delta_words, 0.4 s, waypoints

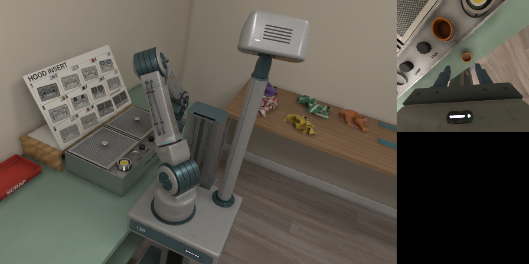R 13 852 1192, -1 100 0, 85 1 52, 60. Base. Camera 1834, 9 56 83, 99 -16 0

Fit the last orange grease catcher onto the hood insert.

R right 18 down 64 ccw 3 B500500500
